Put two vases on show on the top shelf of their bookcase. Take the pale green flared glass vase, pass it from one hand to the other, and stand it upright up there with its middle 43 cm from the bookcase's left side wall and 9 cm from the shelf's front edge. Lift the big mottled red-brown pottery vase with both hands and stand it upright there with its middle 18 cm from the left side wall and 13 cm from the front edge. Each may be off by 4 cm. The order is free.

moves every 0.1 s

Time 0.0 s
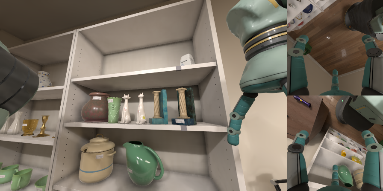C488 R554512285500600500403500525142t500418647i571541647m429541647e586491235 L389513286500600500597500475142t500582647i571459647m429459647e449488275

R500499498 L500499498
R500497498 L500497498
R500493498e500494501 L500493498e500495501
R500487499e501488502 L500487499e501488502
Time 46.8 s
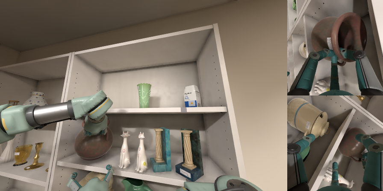C488 R452561354453512587494401510116t500434647i557533647m443533647e550545304 L442519374464547580480412543004t500515645i505494642m495494642e405513295

L512495486503498501500
L513495485502498502500
L513493484502498502500
L513493485502498501500t500481489i482514485
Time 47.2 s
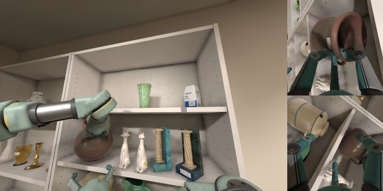C488 R452561353453512587494401510116t500434647i557533647m443533647e550545304 L445519371462547579479412543004t500514645i505494642m495494642e408510294

L511493486503498501500
L509495488
L507495491503499501500
hold
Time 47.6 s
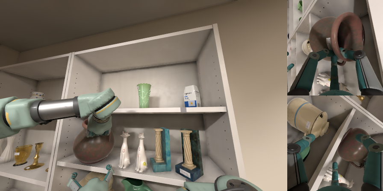C488 R452561354453512587494401510116t500434647i557533647m443533647e550545304 L448518368460547579478412542005t500515646i505493643m495494642e410508293

hold
hold
hold
R501498504499500499500
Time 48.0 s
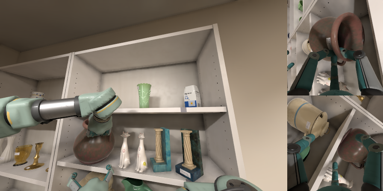C488 R452561354453512587494401510116t500434647i557533647m443533647e550545304 L448518367460548578478412542005t500516646i505493643m495494642e411508293

R499498512
R496498522498500499500
R494498529498499499500
R491498531e487505501
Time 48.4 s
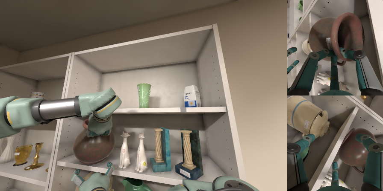C488 R451561361453515587493401513116t500434647i557533647m443533647e548546304 L448518368460548578478412542005t500516646i505493643m495494642e410508293

R488498531e483504500
R486499528
R486499526500500500500
R489499521
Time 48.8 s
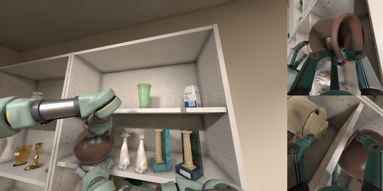C488 R446562372453515587492401513116t500434647i557533647m443533647e542548304 L448518367460548578478412542005t500516646i505493643m495494642e410508293

R492499515
R495498509
R496499505
R498498503
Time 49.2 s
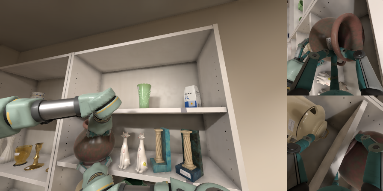C488 R443562378453516587492401514116t500434647i557533647m442532646e538549304 L448518367460548578478412542005t500516646i505493643m495494642e410508293

R499498501
Rm501501500
hold
R501498498m502501501
Rm503501501
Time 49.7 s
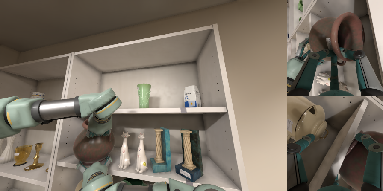C488 R442562379453515587492401513117t500434647i558533647m441532646e537550304 L448518368460547578478412542005t500516646i505493643m495494642e410508293

Ri499501500
Rm503501500
R501495497 L502495496
R501492497i498501500 L502494496502500501500
R501489497m503502500 L502491496
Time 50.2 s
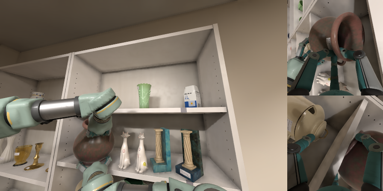C488 R442561378453516587492401514116t500434647i558531646m442531646e537549304 L448518368460548578478412542005t500515646i505493643m495494642e410508293

R502487497 L502489495
R502486497 L502489495502500501500
R502487497i497504500m504504500 L502489495
hold
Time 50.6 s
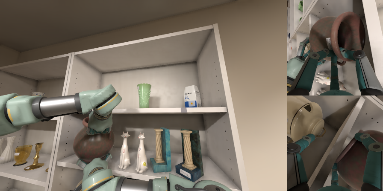C488 R442558378453516587492401514115t500434647i558530646m442531646e537547303 L448516367460548578478412543005t500515646i505494642m495494642e411507292

L502494496502500501500
Ri497506501m504505501
Ri496507501
Ri496508500
Rm504505500
R503496493i496508500m504505500 L503496492
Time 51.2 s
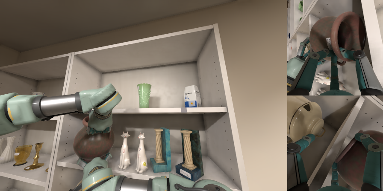C488 R442558378453516587492401514116t500434647i558531647m442532647e537547303 L448515367460548578478412543004t500515646i505494642m495494642e412507292

R504496489i496508500 L504496488
R505496482501499501500i496509499m505506499e507497500 L506496481
R506496475 L507497474502499501500
R508497466502499501500 L509498465
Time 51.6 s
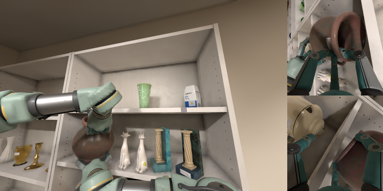C488 R443558375452515586492401513116t500434647i558532647m442533647e540546303 L449515364460548578478412543004t500515646i505494642m495494642e412505290

R510496459i495509499 L509498458
R510496452501500501500e513494500 L510498452502502502500
R511496448500501501500e509490498 L509497448502504502500
R510496445500503500500e503486495 L508498445501507502500
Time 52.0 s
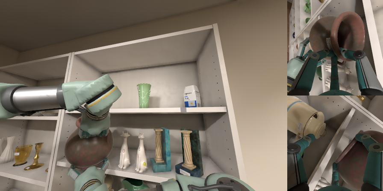C488 R446558359452515587492401512116t500434647i558532646m442533646e544543303 L452515348461548579479412543004t500515646i505494642m495494642e410502283

R511495445499505500500e498486494 L508498443502509502500
R513493447499508500500i494509500m506504501e493482491 L509496445502511503500
R515490450499510500500i494510500e489478488 L512493447503513503500
R519487456499513500500e485474485 L515491450505515503500
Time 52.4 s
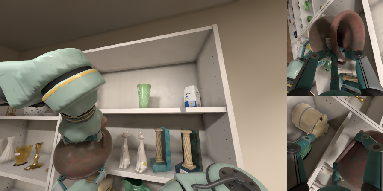C488 R450557342459516590492401514117t500434647i558532647m442534646e543536300 L455515330470547583486412545004t500515646i505494642m495494642e406500275

R521483462500515501500i494510499e484470481 L518490452508516504500e490502492
R522477469501516501500 L518485457510516504500e493503496
R521470475503515502500m506503500 L516478462510515503500e495503499
R518462481504513502500e492476482 L513469469509513502500e497502498
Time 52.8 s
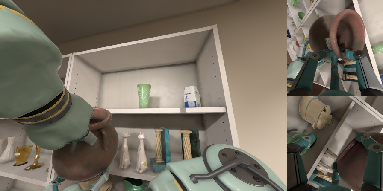C488 R457551331476516596495401515117t500434647i558533647m442534647e537525293 L461510316485539591497408539004t500515646i505494642m495495642e403501272

R515454486505511502500e496487490 L510460475509511502500e499500498
R511449491506508502500m506502501e499492494 L508454482508509502500e502498499
R509447494507506502500e501492494 L506450487507507502500e505496499
R507445497508504502500m507502501e503488491 L504448490506505502500e508494499
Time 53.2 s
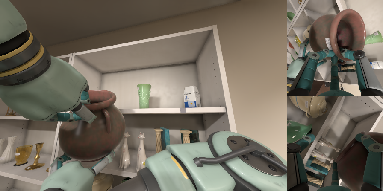C488 R461535328487509599498400509117t500434647i557533646m442533647e536519289 L464496309495532595503405532004t500515646i505494642m495495642e405500271

R505445498508502502500i494509499 L504447492505504501500e511493499
R504444501508501502500 L503446495505503501500e514492499
R503444504508500502500 L503445500e517491500
R503445510507499501500i493509500 L502445507504500501500e520490500
